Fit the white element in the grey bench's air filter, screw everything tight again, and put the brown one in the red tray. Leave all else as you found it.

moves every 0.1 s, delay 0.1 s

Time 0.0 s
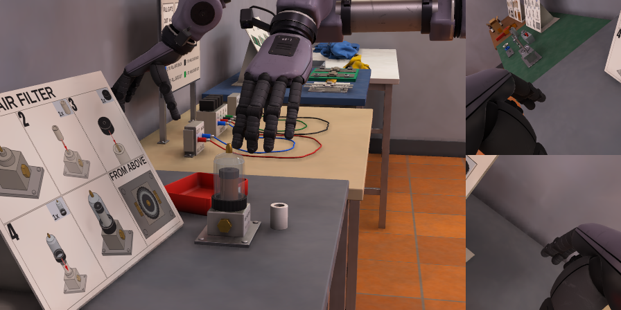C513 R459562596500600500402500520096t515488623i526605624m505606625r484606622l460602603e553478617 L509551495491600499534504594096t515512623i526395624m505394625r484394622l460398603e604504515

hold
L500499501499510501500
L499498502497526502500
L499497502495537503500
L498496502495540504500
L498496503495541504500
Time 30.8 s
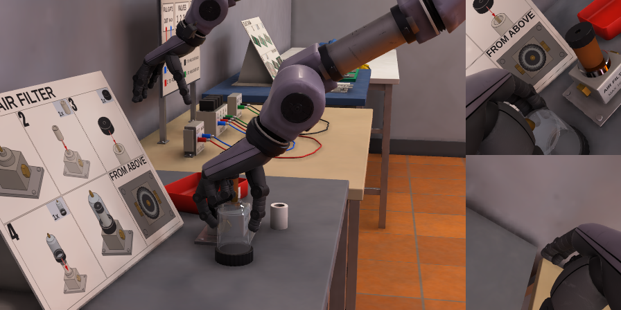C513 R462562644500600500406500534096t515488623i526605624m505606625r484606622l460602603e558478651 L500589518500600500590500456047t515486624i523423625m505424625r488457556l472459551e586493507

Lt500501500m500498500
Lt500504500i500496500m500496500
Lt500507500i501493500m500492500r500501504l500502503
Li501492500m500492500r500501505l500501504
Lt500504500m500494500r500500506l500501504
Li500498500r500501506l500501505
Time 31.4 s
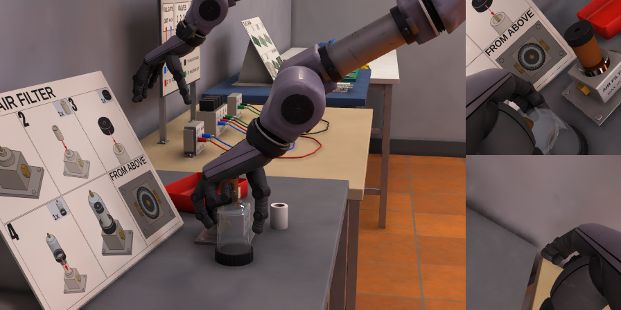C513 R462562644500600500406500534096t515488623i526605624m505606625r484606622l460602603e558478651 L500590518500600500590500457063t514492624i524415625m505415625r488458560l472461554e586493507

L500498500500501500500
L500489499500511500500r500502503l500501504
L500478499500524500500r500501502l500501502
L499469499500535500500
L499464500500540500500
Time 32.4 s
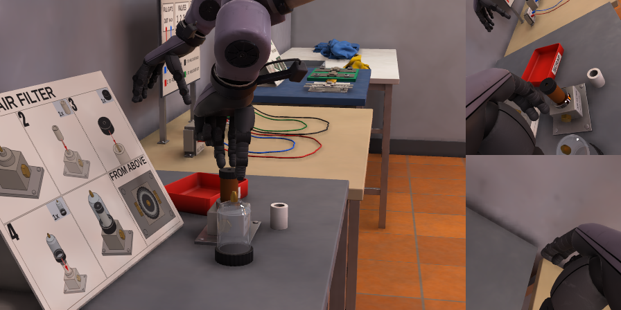C513 R462562643500600500406500534096t515488623i526605624m505606625r484606622l460602603e559478651 L500567521500600499518499402058t515490624i524417625m505416625r489460566l473463559e573479491

L497490535501543500500t500495500i500505500m500505500
L497494536501542499500i500505500m500504500
L498498537500542499500t500496500
L498502537499542500500t500497500i500501500m500501500
L498507534499540500500t500488499i500505500m500505499r500499498l500500498
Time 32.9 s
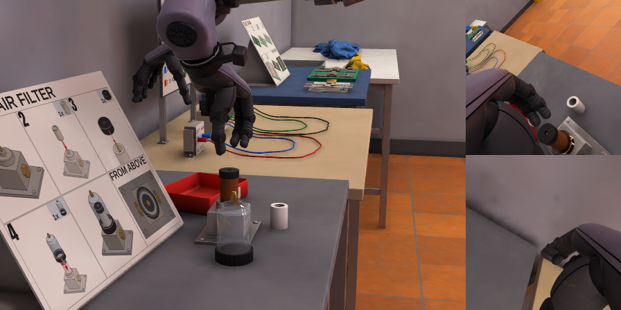C513 R462562644500600500406500534096t515488623i526605624m505606625r484606622l460602603e559478651 L499563539499600501446500416045t515484624i523424625m505424625r489460566l473463559e561491510

L498517524499540499500t500499500i500502500m500502500r500499500l500500501
L498526513499540499500t500499500r500500501l500500501
L500528505499536499500t501489498i500506499m500506499r500500499l500500499
L501524502499530500500t500498500i500502500m500502500r500501500l500499500
L500515501499518500500t500498501i500504501m500504501l500500501
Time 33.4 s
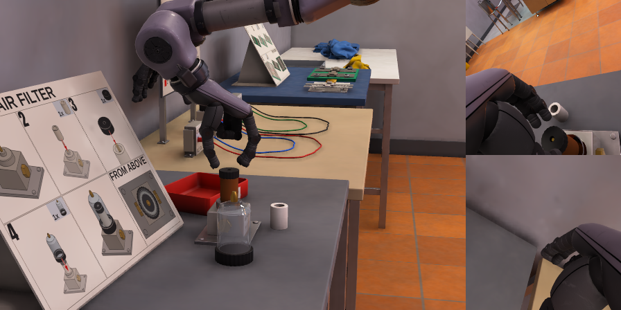C513 R462562644500600500406500534096t515488623i526605624m505606625r484606622l460602603e559478651 L498574547500600501406500466030t516474623i523429625m505429624r489460565l473463559e548497540

L500506501499508500500t499505501i500503501m500503501r500500501l500500501
Lt499503500i500505500
Li499507500m500505500
L499500500500499500500t500501500i500501500m500505500
L499500500500495500500m500502500
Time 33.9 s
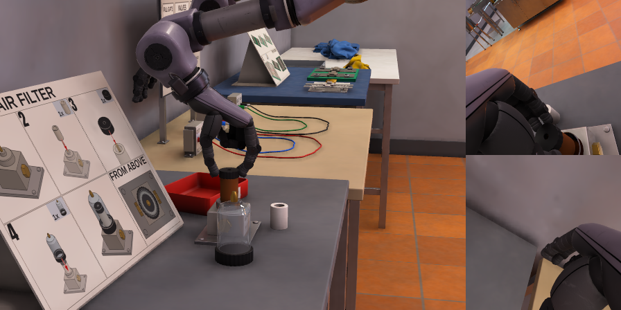C513 R462562644500600500406500534096t515488623i526605624m505606625r484606622l460602603e558478651 L499576547500600500403500477030t515478624i522433626m505433626r489460566l473462560e546497545

L498500499500489500500t501486497i499508497m500506497r500500499l500500499
L499500499500480500500t502473492i499516495m500512494r500500497l500500497
L499500499500472501500t504465487i498520493m500517492
L500500500500459501500r500500497
L499500500500449501500i498519493m500518492r500500497l500500498
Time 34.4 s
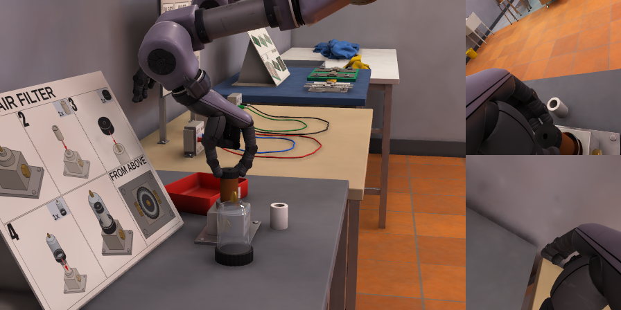C513 R462562644500600500406500534096t515488623i526605624m505606625r484606622l460602603e558478651 L499577547500600499415500447025t514474623i522435625m505434625r489460563l473462557e548497540

L499500500501443500500l500500498
L500499500501441500500t504470489i499518494m500516494r500500497l500500498
L500499500501440501500t503477493i499514496m500512496l500500498
L500500500500440501500t502483496i499511497m500509497r500499497l500499498
L500500500501440501500t502488498i499508498m500507498r500499497l500499498
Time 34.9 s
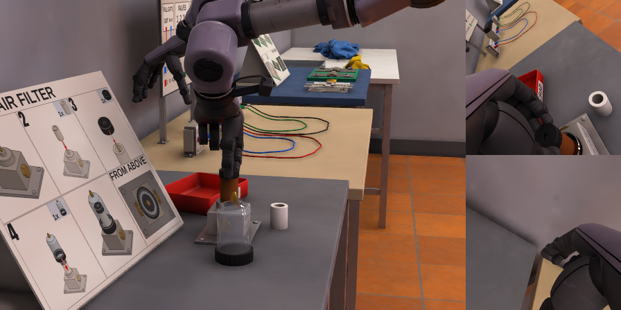C513 R462562644500600500406500534096t515488623i526605624m505606625r484606622l460602603e558478651 L499576547500600499499499400025t514474624i522435625m505434625r489460559l473462554e566496518

L500500500501441501500t502492498i499507498m500505498l500499498
L500500499500442501500t502494499i500505499m500504499r500499498
L500500500500445501500t501495499m500504499r500498499l500499499
L501500500500446501500t501493499i499506499m500505498r500499500
L501500500500447501500t501489498i499508498m500507498
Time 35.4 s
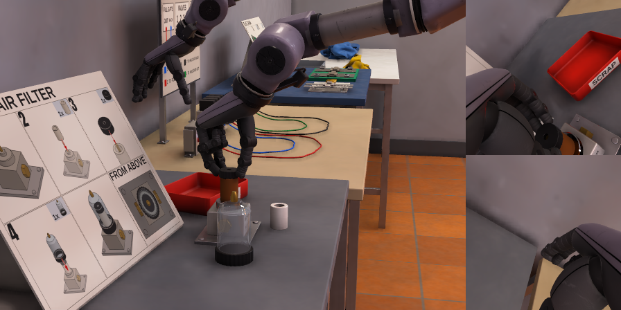C513 R462562644500600500406500534096t515488623i526605624m505606625r484606622l460602603e558478651 L498576548501600500584499446027t515476624i522434626m505434626r488457556l472461552e590498518

L501501500499448501500m500507497
L501500500499448500500t501490498l500499499
L500500500499445500500t501492498i499507498m500506498
L500501500499443500500
L500500500499441500500r500499499
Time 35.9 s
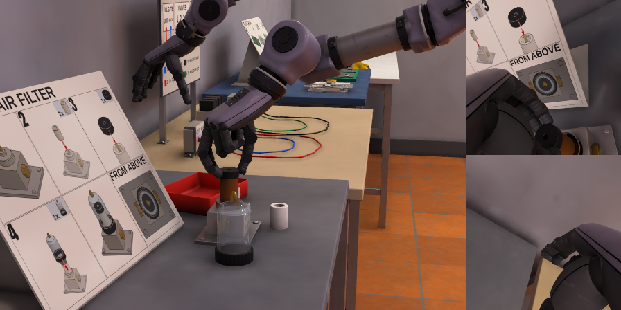C513 R462562644500600500406500534096t515488623i526605624m505606625r484606622l460602603e558478651 L498576548501600501594499535027t515475624i522434626m505434625r488457556l472460551e598503539

L500500500499440500500t501491498
L501500501499440500500t501489498i499507498m500507498
L501500501499440500500
L500500501499440499500t502489498
L500500501499440499500t502490498
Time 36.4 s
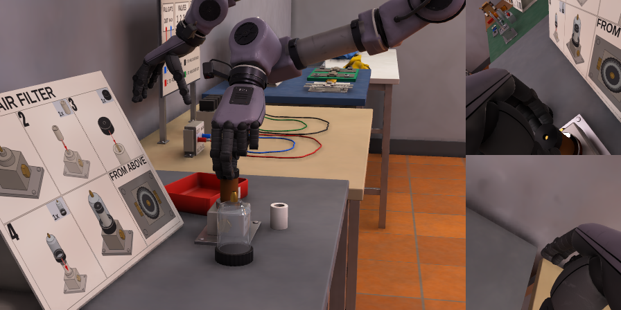C513 R462562644500600500406500534096t515488623i526605624m505606625r484606622l460602603e559478651 L498576547499600501517499599026t515475624i522435626m505434626r488457555l472460550e583505556

L500500501500440499500t501493499i500505499m500505499
L500500501500441499500t500499500i500501500m500501500
L500500501500448498500t500501500i500499500m500499500
L500500501500468498500
Lt500501500i500499500
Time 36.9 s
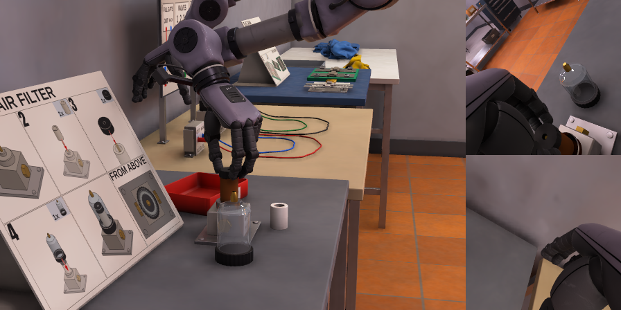C513 R462562644500600500406500534096t515488623i526605624m505606625r484606622l460602603e559478651 L498576547499600500428500570029t514476624i522433626m505432626r488457555l472460550e557501559

Lt500502500m500500499
L500500501500499500500t500504500i500496500m500497500
Lt500505500i501492499m500493499r500502504l500501503
Lr500501505l501503505
Lt500501500i500496499m500497499r500501505l501502506
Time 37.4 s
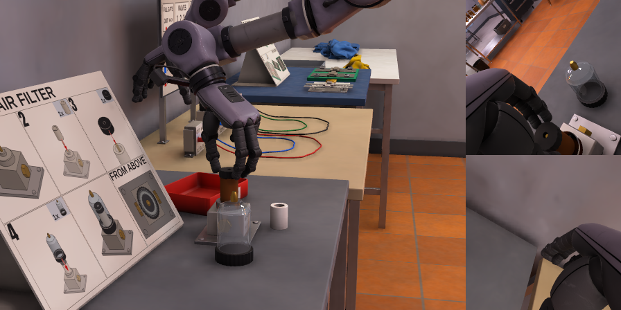C513 R462562644500600500406500534096t515488623i526605624m505606625r484606622l460602603e558478651 L498576547500600500425500566038t514480624i523427625m505427625r488458557l472460552e555500559

L500500500500507500500i500500501r500501505l500501505
L500500500501528500500i500501500m500501500r500501505l500500504
L500501501501548500500i500501500r500501504
L501501501500557500500r500501503
L500500501499558501500
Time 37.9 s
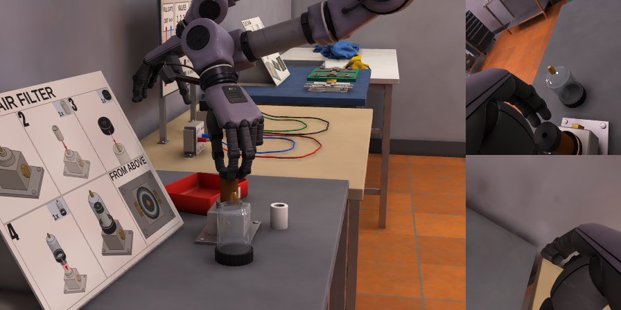C513 R462562644500600500406500534096t515488623i526605624m505606625r484606622l460602603e558478651 L498576547500600501461499592040t514481624i523426625m505426625r489459565l473462559e562502560

L501499500499560501500
L501500500500559501500
L501500500500560501500
L501499500500559501500
L501499500500558501500
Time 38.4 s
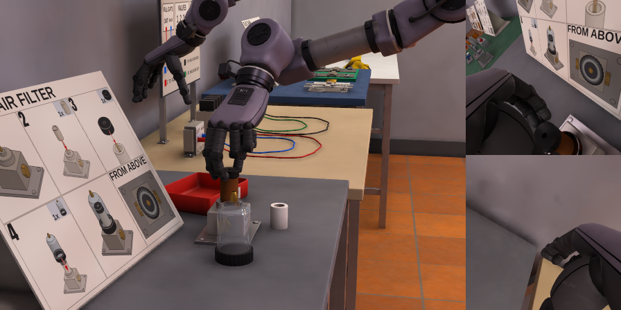C513 R462562644500600500406500534096t515488623i526605624m505606625r484606622l460602603e558478651 L498576548501600500561499579040t514481624i523426625m505426625r489460566l473462559e588505553

L500499500501558501500
L500499499501557501500
L500499499501555501500
L500499499501554501500
L500499500501551501500
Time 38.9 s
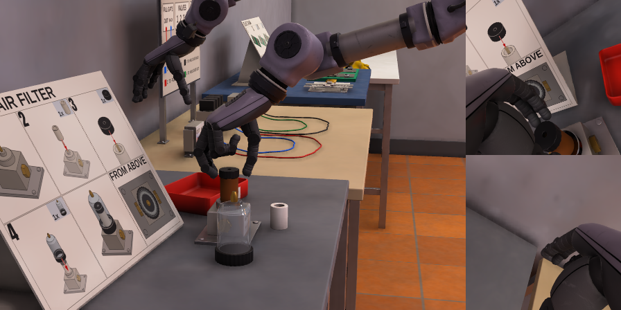C513 R462562644500600500406500534096t515488623i526605624m505606625r484606622l460602603e558478651 L499577548501600499600499492040t514481624i523426625m505426625r489460566l473462559e598502534

L500499499501552500500
L500499499501553500500
L499498499501556500500
L499498500501558500500
L499498500501559499500
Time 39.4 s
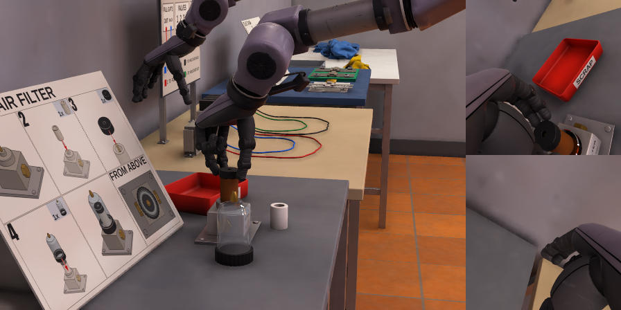C513 R462562644500600500406500534096t515488623i526605624m505606625r484606622l460602603e559478651 L499577547500600498553499415040t514481624i523426625m505426625r489460566l473462559e585497515

L499498500501560499500
L499498500501559499500t501497500i500503500m500503500
L499499500501559498500t501495500i500504500m500504500
L499499500500560498500i500504500m500504500
L499499501500561499500t500496500i500504500m500504500
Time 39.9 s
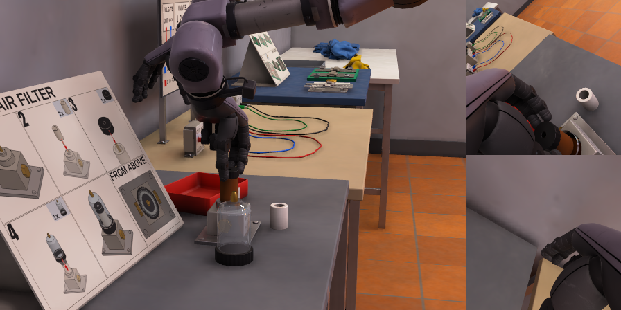C513 R462562644500600500406500534096t515488623i526605624m505606625r484606622l460602603e559478651 L499577547499600500453499412034t515477624i523429625m505429625r489460566l473462559e561497522

L500499501500547499500t500497500i500504500m500504500
L500499500499524498500t500497500i500504500m500504500
L500499500499495499500t500494499i500502500
L500499500499466500500t501480495i499508498m500507497r500500497l500500498
L501500499500448500500t503469488i499514495m500513494
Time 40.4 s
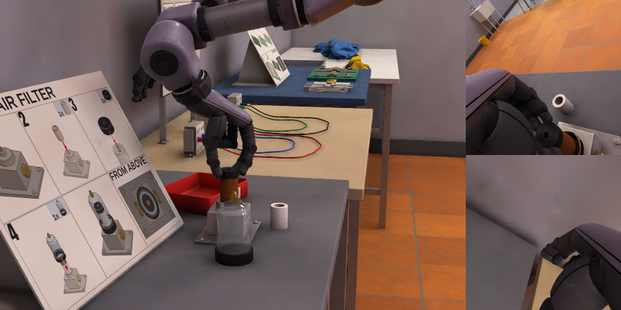C513 R462562644500600500406500534096t515488623i526605624m505606625r484606622l460602603e559478651 L498576547499600500422500438028t515475624i522432625m505433625r489460566l473462559e549497537

L501500500500442500500t503473491i499513496m500512495r500500497l500500497
L501499501501440500500i499513496m500513495r500500497
L501499501501440500500t504477493i499513497r500500497l500500498
L501499501501441500500t504479493i499512497m500511496r500500497l500500498
L500499501501440501500t503481495i499510498m500509497r500499497l500500498
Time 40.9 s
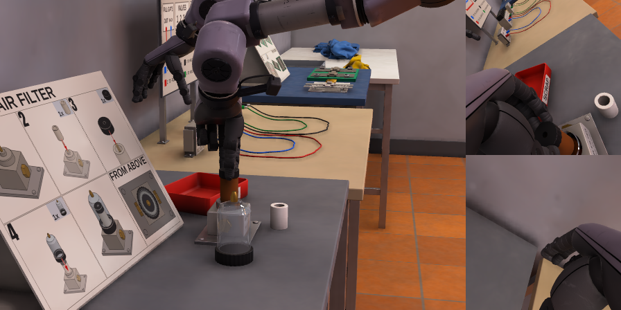C513 R462562644500600500406500534096t515488623i526605624m505606625r484606622l460602603e558478651 L499576547501600499512499401025t514473624i522433625m505433625r489460561l473462555e569496516

L500500501501442501500t503484496i499508498m500508498l500499498
L500499501500443501500t502486496i499507498m500507498r500499497l500499498
L500499502500445501500t502488497i499506498m500506498r500499498l500499498
R500500500 L500499502500447502500t501489497r500499498l500499498
L500499501499447501500t502488497i499507498m500507498r500499499
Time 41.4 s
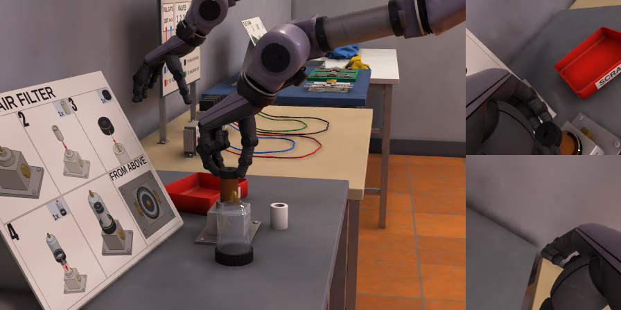C513 R462562644500600500406500534096t515488623i526605624m505606625r484606622l460602603e558478651 L499576547501600500589499455026t515474624i522432625m505432625r488458557l473461552e592499520

L499500501499447501500t502486496i499508498r500499499l500499499
L499500501499446501500t502483496i499510498m500509497
L499499501499445501500m500509497
L498499501499442500500
L498499501499440500500t502484496i499509498
